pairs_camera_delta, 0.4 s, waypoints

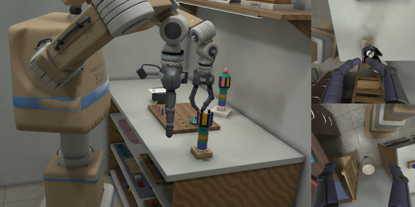R 34 43 920, -5 94 34, 1 -34 94, 126, tips 0 -74 146, 0 74 147. L 180 16 1424, -7 94 32, 94 -5 34, 11, tips 0 14 146, 0 -14 146. Base. Camera 701, 5 -94 -34

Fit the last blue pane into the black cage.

R: position x=+0 y=+0 z=+0 | L: position x=-25 y=-40 z=+67 rotation rx=+0.0 ry=+0.5 rz=+0.1 grip=-1 thumb thumb_x=+0 thumb_y=+0 thumb_z=+0 index index_x=+0 index_y=+0 index_z=+0 | base forward=+0 left=+0 turn_left=+0.0
